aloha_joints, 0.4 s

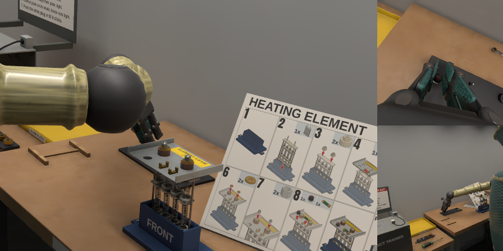R joints 89 18 80 87 60 61 62, 901 120 49, 53 17 -83, 30 -95 -1, 20. Torso joints 596. Camera 169 -1254 646, 49 80 -34, 86 -50 9
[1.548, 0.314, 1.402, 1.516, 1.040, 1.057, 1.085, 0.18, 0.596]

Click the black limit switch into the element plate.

[1.558, 0.317, 1.406, 1.522, 1.050, 1.064, 1.083, 0.11, 0.596]
